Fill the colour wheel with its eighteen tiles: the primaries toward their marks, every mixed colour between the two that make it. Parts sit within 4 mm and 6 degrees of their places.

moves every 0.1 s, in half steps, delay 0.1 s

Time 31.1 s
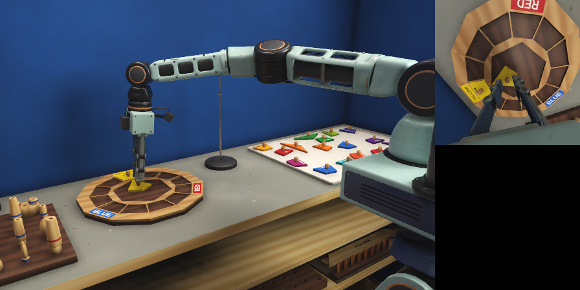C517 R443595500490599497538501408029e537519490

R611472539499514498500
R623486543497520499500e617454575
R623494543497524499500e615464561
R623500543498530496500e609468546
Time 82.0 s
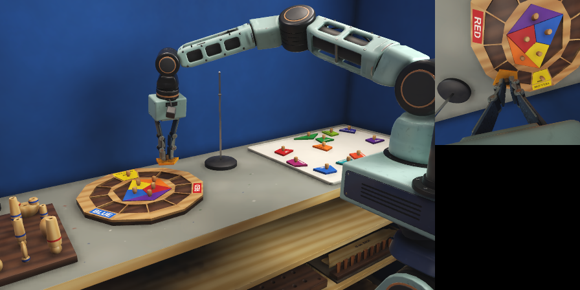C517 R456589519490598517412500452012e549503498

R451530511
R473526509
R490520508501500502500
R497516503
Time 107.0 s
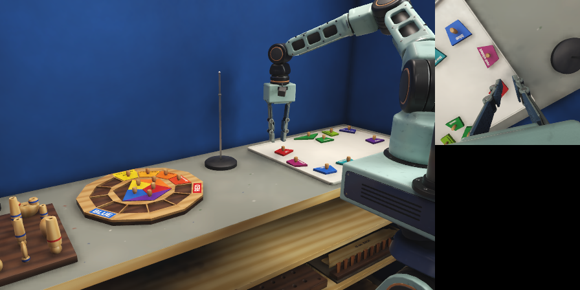C517 R553590566500600499402499479029e618492515

R524526544
R510524520
R500514506
R499504503
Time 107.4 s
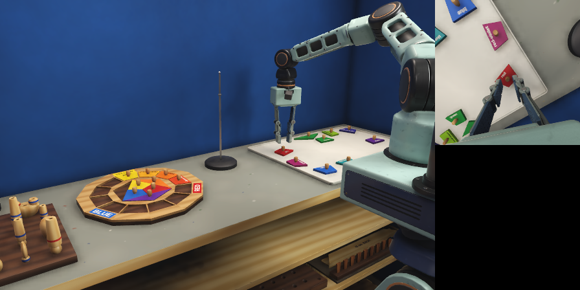C517 R560595577500600499402500479029e618499518

R500500500
hold
R500502500
R498516501
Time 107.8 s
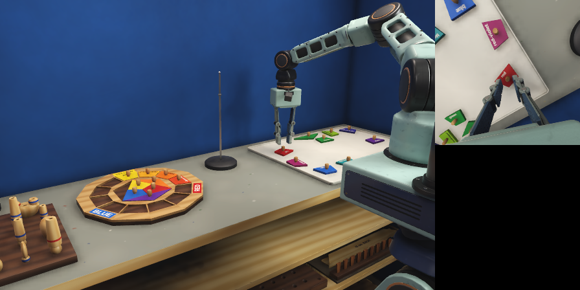C517 R560595577500600500402500479029e618499518

R498530501
R500532500
R500526500
R500514500
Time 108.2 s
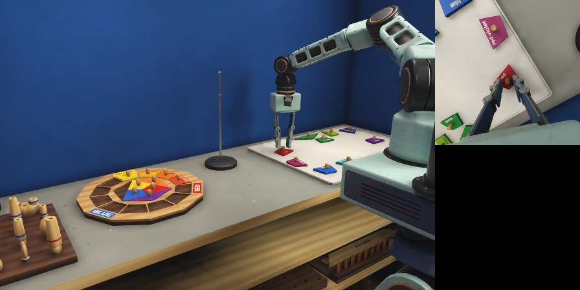C517 R560600578500600500402500479029e617501518

hold
R500500500
R500500500500500500471
hold
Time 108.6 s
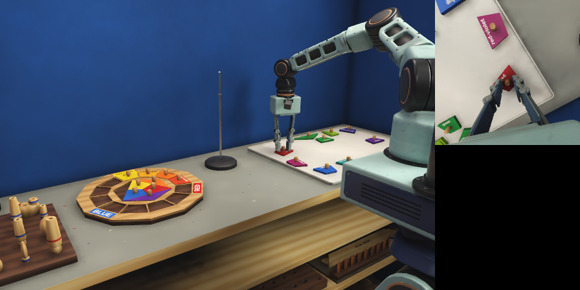C517 R559602578500600500402500479029e617502519

hold
hold
hold
hold
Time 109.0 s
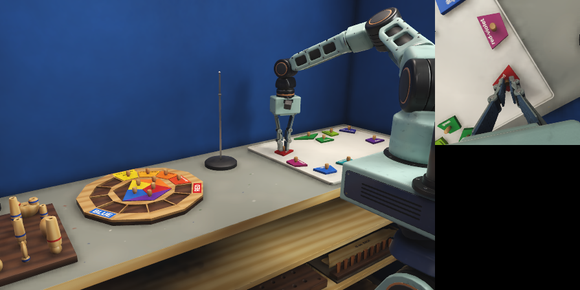C517 R559602578500600500402500479012e617502519

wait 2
R500486500
R498472496
R494454479500498500500e511472489
R484444455500496500500e515458483
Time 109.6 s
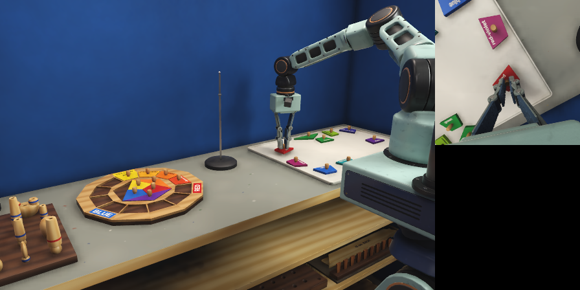C517 R559599577500600500402500479012e617500518

R471450423500490500500e512446476
R460466397497484499500e507446474
R450482388497480499500e496456480
R443492391498478501500e488466486
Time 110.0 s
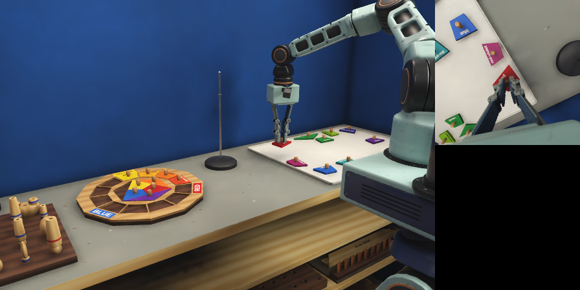C517 R553589561500600501404500471012e620489513

R435498393498476501500e475474491
R430498397498474501500e463482494
R421500401498474501500e452490498
R416500405500476500500e441496503
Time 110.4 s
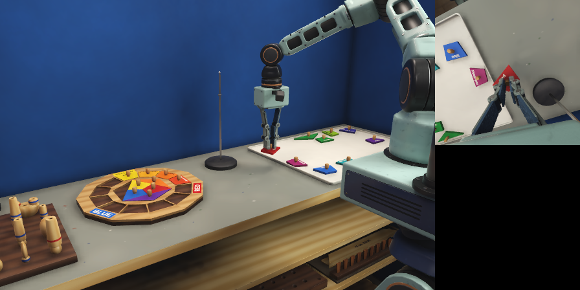C517 R540588538500600501411500455012e615482510

R410500411500476500500e430502503
R406500417498476501500e424508503
R402500423498476501500e418514501
R398500429501476502500e410518498
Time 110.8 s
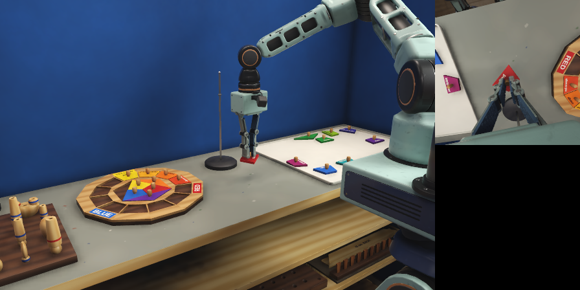C517 R520588518500600501421501439012e600482510

R394502435501476502500e406524493
R392502440500476500500e405530489
R390508447501478502500e403538483
R393514455501480502500e407540477
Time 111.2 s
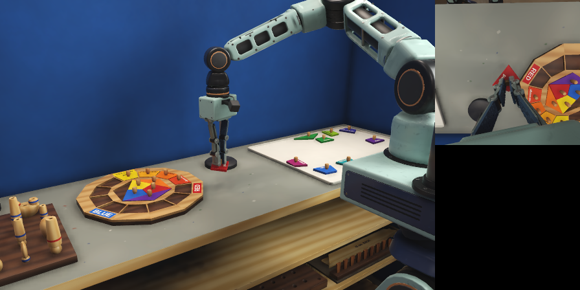C517 R497589503501600501434501425012e578488509

R412522464501486502500e420540479
R432528476501490502500
R458530487
R477526492
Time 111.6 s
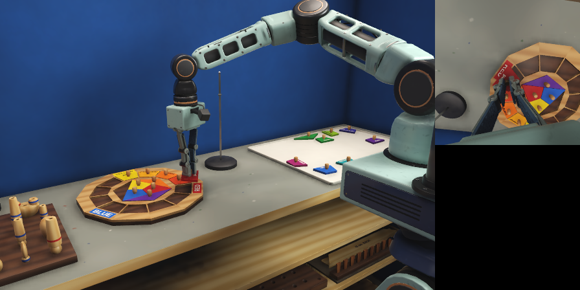C517 R477593495501600501443501418012e560497504

R492518497501498502500
R498512501
R500508500
hold
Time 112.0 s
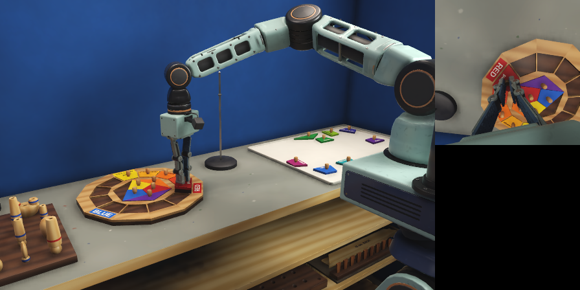C517 R474597494500600501444501417012e557500503

R500500500
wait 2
R500504500498500501500
R498508501
R498510501
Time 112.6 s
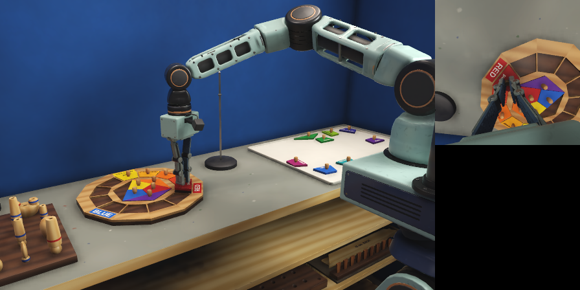C517 R474598494500600501444501417012e557500503

R500512500
R500510500
R500508500
hold
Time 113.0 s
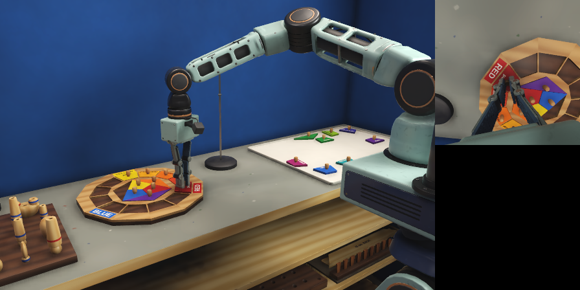C517 R474601494499600500444500417012e556502503

hold
hold
R500500500500502500517
hold
R500500500500500500500
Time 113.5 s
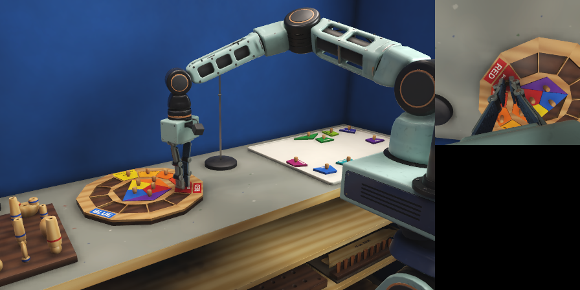C517 R474601494499600501444500417012e556502503

hold
hold
hold
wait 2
R500488500
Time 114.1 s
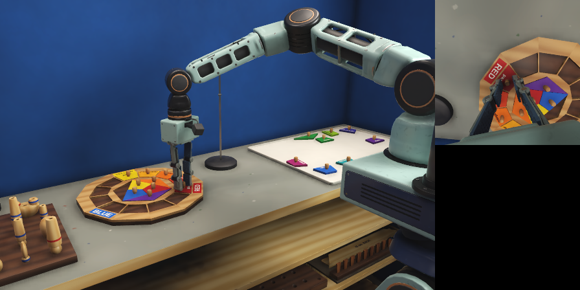C517 R474601494499600500444500417029e556502503

R505472502
R523454508e530474509
R544446519e552464518
R574454535501502502500e579452524
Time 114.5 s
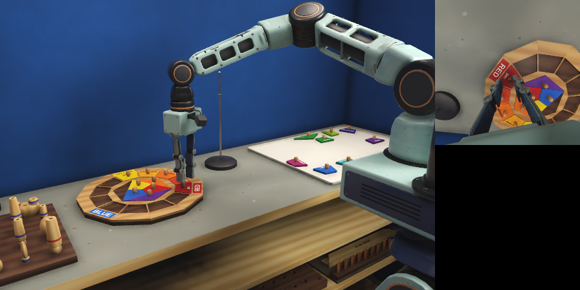C517 R477594495499600501444500417029e559498504

R597470547502504504500e599452527
R608484558502506504500e607460524
R605492563502508504500e604468518
R603496568503508503500e602474512
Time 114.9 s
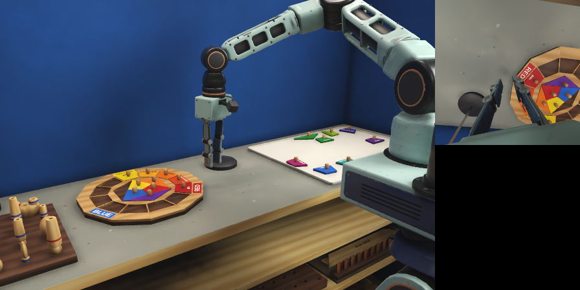C517 R498588506496600503441500420029e580488509

R598500572503508503500e600480507
R596500577503510503500e596486502
R591500582503510503500e590492498
R587500586504508505500e583496497
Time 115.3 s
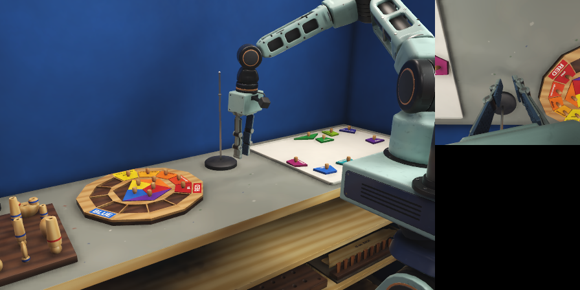C517 R520588523493600506435500424029e602483511

R586500588504508505500e578500494
R583500592505510502500e571506493
R580502595505510502500e562512494
R577500598506508504500e557516496
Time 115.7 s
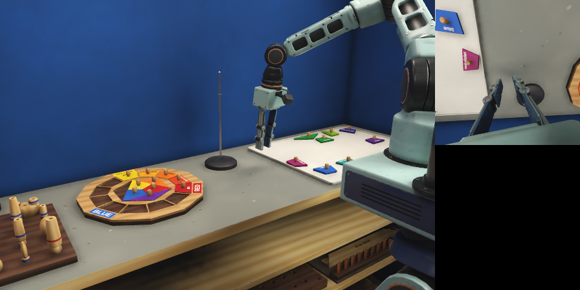C517 R539588542490599509430500428029e620483510

R575500599506508504500e550518497
R571500601506510504500e541524501
R569502601506510504500e536528503
R570502603506510504500e528532506
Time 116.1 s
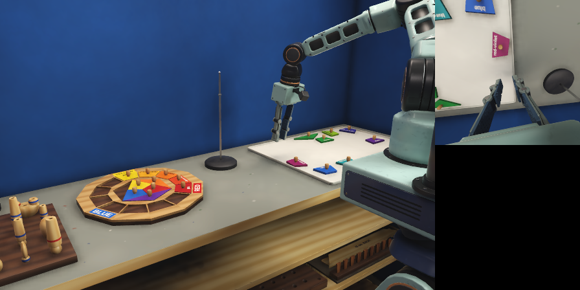C517 R555588565487598514426500433029e632488510

R569500601506510504500e524532505
R567500602506508504500e515534509
R567500607508508503500e507538512
R565502607508510503500e500544517
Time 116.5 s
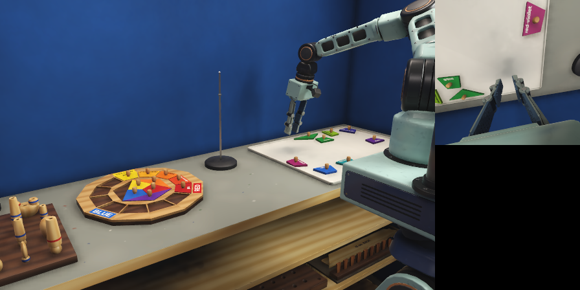C517 R570588587485597518421499438029e637496511

R564502605508510503500e489546522
R566506603507508501500e480550521
R565510601507508501500e469556525
R556518590505508502500
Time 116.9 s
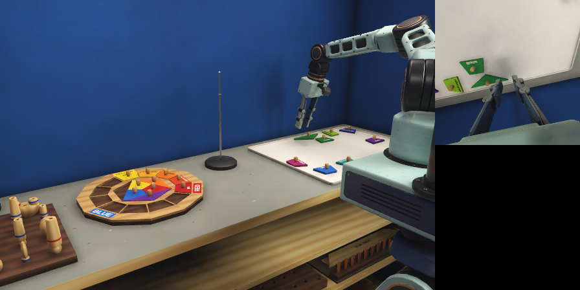C517 R583588608484596522418499443029e635507516

R546524572505506502500
R529526544
R511522521504502498500
R501514508
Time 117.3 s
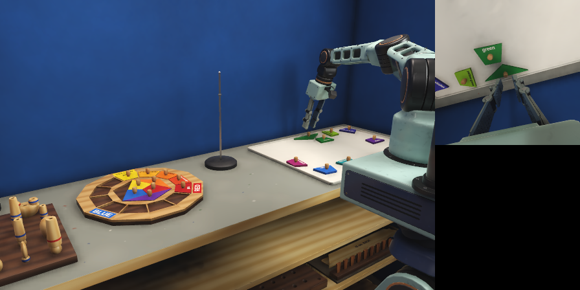C517 R594594624483595525416499446029e626519521

hold
hold
hold
hold
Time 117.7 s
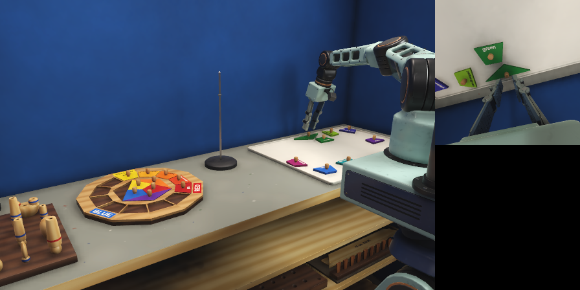C517 R594595624484595526415500447029e625520521

R498516501
R498530501
R498534501
R500526500
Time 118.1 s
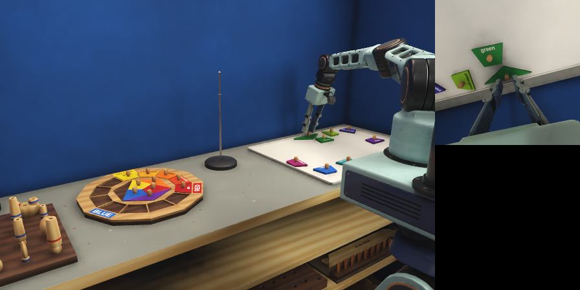C517 R594599624484595526415500447029e625522521

R499514498
R500504500
hold
R500500500500500500471
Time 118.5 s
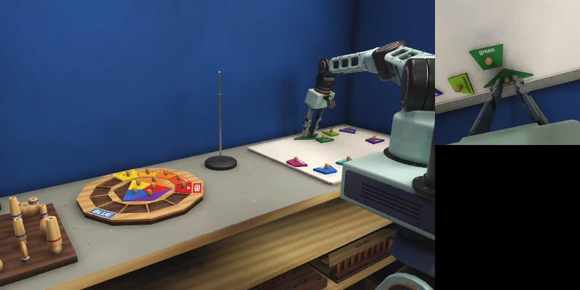C517 R594602624484595526415500447029e625523521

hold
hold
hold
hold
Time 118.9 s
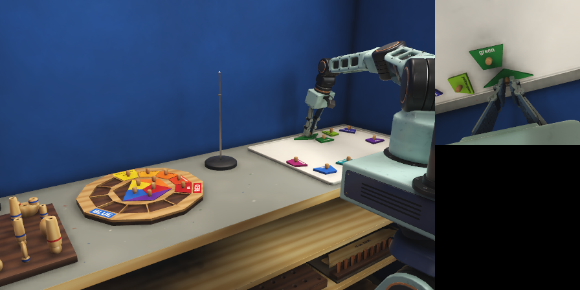C517 R594602624484595526415500447013e625523521

hold
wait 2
R500488500
R498472496
R492450481500506500500
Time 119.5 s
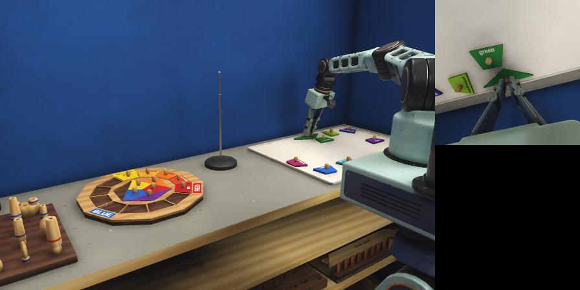C517 R594601624484595526415500447012e625523521

R487438462500514500500e551436477
R476446436500522500500
R468464416498528501500
R461478399498536501500
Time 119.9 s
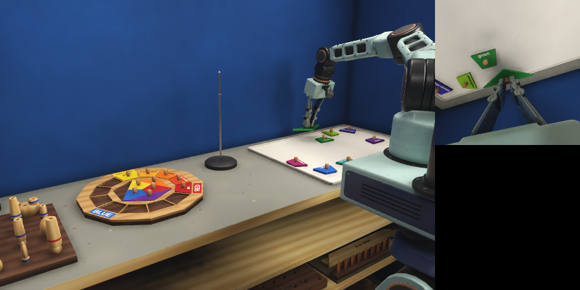C517 R591589616487595529410501456012e634509517

R457488388498542501500e514410460
R456496382496544502500
R456500382496546502500
R454500381496546502500e459424469
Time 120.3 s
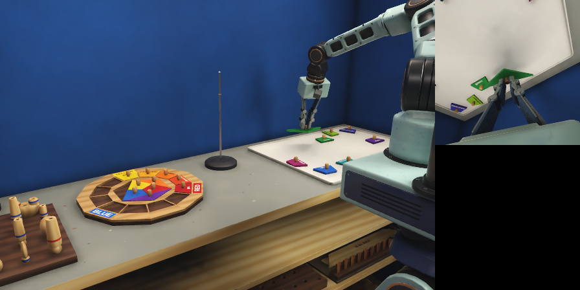C517 R582586593495595532401500484012e638488507

R454500383496546500500e453436474
R454500383496548500500e445442477
R454500383497548499500e441448477
R456500393498544501500e444460480
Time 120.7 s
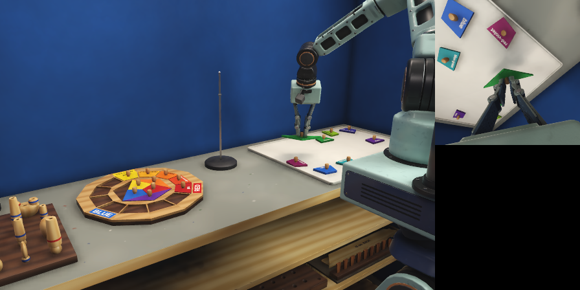C517 R573586567506595531402500520012e628472501

R462500406498542501500e449472486
R471500430498534501500
R479500454498524501500
R490500476498514501500
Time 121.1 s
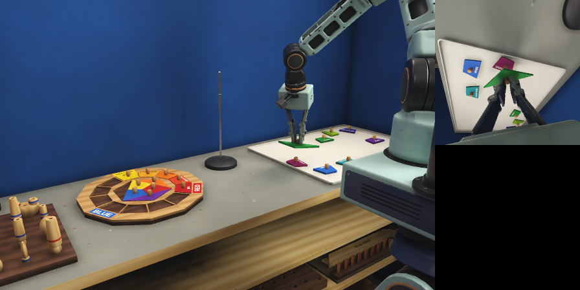C517 R565586546514595528412499548012e617465497

hold
R497502499498500501500
R498500501
hold
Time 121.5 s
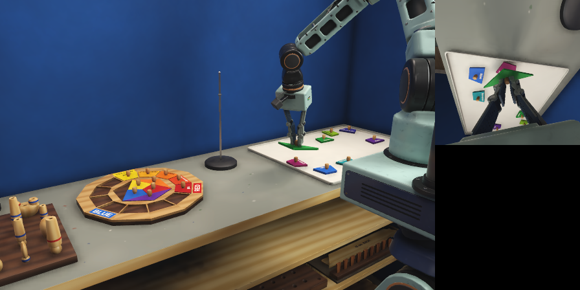C517 R564586543516595526416499554012e615464496

hold
B500501500
B500504500
B500509500
